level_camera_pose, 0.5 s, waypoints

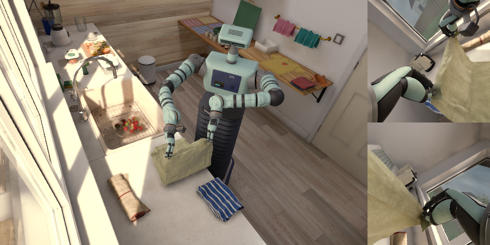R -26 910 760, -19 82 -55, 10 -54 -84, 0, tips 14 37 103, 19 47 105, 3 44 104. L 185 910 881, -4 97 -23, 17 23 96, 0, tips 14 -37 103, 17 -49 106, 4 -44 104. Base. Camera 2063, 4 67 74, 100 -6 0
R493727440481582445510446416000t500500500i500500500m500500500 L546728470496597477517523596000t500500500i500500500m500500500 B500500500

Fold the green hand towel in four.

R491735446485586452513453413000t501515493i498488495m501497499 L544735476497598480517520596000t501487494i499515494m500504498
